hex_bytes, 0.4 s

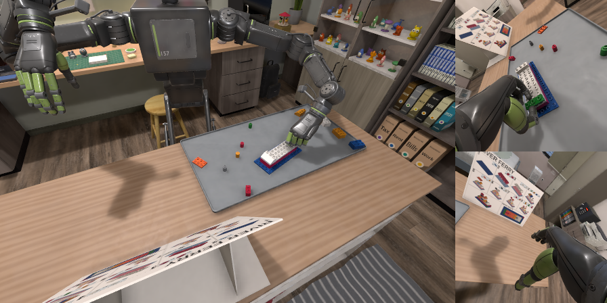R -396 275 463, 0 100 0, 17 0 -99, 96, tips 15 -12 123, 21 106 124, 4 106 125, -13 107 122, -28 104 102. L 266 553 595, -3 100 5, 77 -1 64, 7, tips 17 -30 107, 18 -61 108, 7 -45 63, -10 -42 56, -22 -41 51. Base. Camera 1390, 1 71 70, 100 -1 0

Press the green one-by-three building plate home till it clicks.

8008008008008008000008008008008008008008008008008008008008008008007FD7FE7B1800800800EB07FE7ED80180080080080081A85C80280F8377F780381E800800800
